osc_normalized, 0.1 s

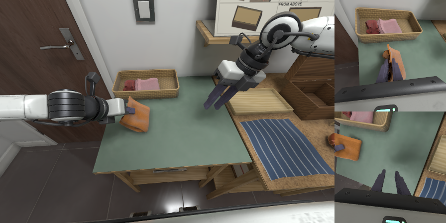R 448 -201 932, 9 26 -96, 9 -96 -25, 35. L 499 118 871, 57 -29 -77, -13 -95 27, 13. Base. Head -5 50. Camera 147 -7 1275, 64 -6 -77, -9 -100 0

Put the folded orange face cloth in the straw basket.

[0.000, 0.003, -0.001, 0.000, 0.000, 0.000, 0.46, 0.000, -0.004, 0.010, 0.000, 0.000, 0.000, 0.89, 0.000, 0.000, 0.000, 0.000, 0.000]
